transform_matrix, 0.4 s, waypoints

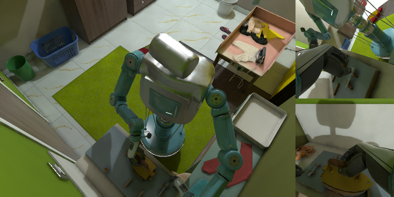R 465 49 188, 13 61 -78, 98 -22 -1, 22, tips 14 27 124, 23 64 125, 6 63 125. L 463 264 93, 11 -36 -93, 58 78 -24, 19, tips 15 -30 124, 24 -64 125, 6 -64 125. Base. Camera 621 179 1274, -42 -25 -87, -52 86 1
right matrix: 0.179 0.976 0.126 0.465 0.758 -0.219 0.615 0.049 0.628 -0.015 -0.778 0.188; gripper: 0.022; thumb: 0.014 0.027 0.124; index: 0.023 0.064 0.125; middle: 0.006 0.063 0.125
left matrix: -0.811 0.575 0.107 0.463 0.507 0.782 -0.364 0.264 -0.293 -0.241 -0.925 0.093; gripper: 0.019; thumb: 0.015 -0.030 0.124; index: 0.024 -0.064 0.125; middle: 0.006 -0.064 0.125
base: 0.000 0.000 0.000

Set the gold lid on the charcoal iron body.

right matrix: 0.176 0.977 0.123 0.465 0.758 -0.215 0.615 0.050 0.627 -0.015 -0.779 0.184; gripper: 0.007; thumb: 0.018 0.046 0.118; index: 0.022 0.054 0.122; middle: 0.005 0.054 0.121
left matrix: -0.811 0.575 0.108 0.463 0.507 0.782 -0.364 0.264 -0.294 -0.240 -0.925 0.094
